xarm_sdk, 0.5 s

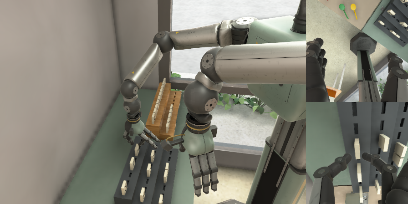R 544 -294 933, -1 -1 -100, -88 48 0, 21, tips 0 -21 145, 23 102 129, 0 18 146, -23 102 129. L 478 164 1250, 0 0 -100, 0 -100 0, 126, tips 0 76 145, 23 -74 147, 0 -74 147, -23 -74 147. Base. Camera 712 567 1796, -24 -78 -58, -95 31 -2
right.set_servo_cartesian([543.6, -294.0, 933.4, 179.7, -0.9, -118.9])
right.set_gripper_position(140)
right.move_thumb(0.0, -20.5, 144.6)
right.move_index(23.0, 102.5, 129.2)
right.move_middle(0.0, 18.0, 146.4)
right.move_ring(-23.0, 102.0, 129.4)
left.set_servo_cartesian([477.9, 164.2, 1250.2, -180.0, 0.1, 0.0])
left.set_gripper_position(850)
left.move_thumb(0.0, 75.7, 144.9)
left.move_index(23.0, -74.1, 146.5)
left.move_middle(0.0, -74.1, 146.5)
left.move_ring(-23.0, -74.1, 146.5)
base.move(0.0, 0.0, 0.0)

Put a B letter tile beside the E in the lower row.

right.set_servo_cartesian([543.8, -293.2, 905.7, 179.7, -0.8, -118.9])
right.set_gripper_position(79)
right.move_thumb(0.0, -16.5, 144.6)
right.move_index(23.0, 102.1, 129.5)
right.move_middle(0.0, 13.1, 146.4)
right.move_ring(-23.0, 101.5, 129.5)
left.set_servo_cartesian([478.0, 164.5, 1250.0, -180.0, 0.1, 0.0])
base.move(0.0, -0.1, 0.0)
